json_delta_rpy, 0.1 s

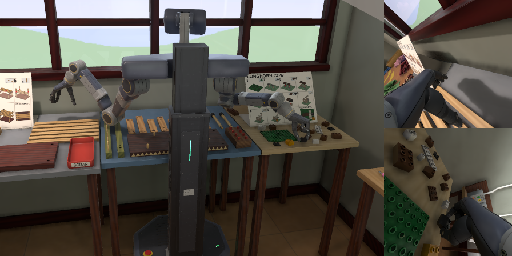R 12 -618 33, -43 -10 -90, -3 -99 12, 15, tips 16 25 124, 16 67 125, 6 45 62, -10 43 55, -22 42 50. L 433 580 122, 0 0 -100, -50 -87 0, 96, tips 15 12 123, 21 -106 124, 4 -106 125, -13 -107 122, -28 -104 102. Base. Camera -1566 270 804, 90 -18 -39, -18 -98 3

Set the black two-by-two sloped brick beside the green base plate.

{"right": {"position": {"x": 0.0, "y": -0.1, "z": -2.6}, "grip": 0.01, "thumb": {"thumb_x": 0.0, "thumb_y": -7.0, "thumb_z": 2.0}, "index": {"index_x": 0.0, "index_y": 6.0, "index_z": 3.0}}}
